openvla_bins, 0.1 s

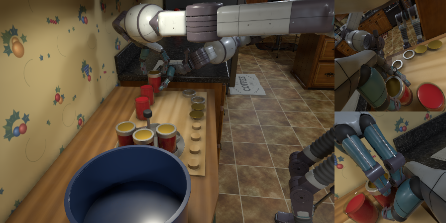R -55 -133 1205, -58 80 -15, -66 -35 67, 58, tips 20 19 153, 29 97 154, 5 97 154. L -60 -200 1164, 5 87 50, -99 12 -11, 70, tips 22 -10 153, 34 -100 155, 9 -101 155. Base. Camera 551, -4 -87 -50

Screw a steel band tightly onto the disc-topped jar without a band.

128 128 128 128 128 128 92 128 128 128 128 128 128 128 128 128 128 128 128 126 92 108 177 128 127 128 128 128 128 128 128 128 128 128 128
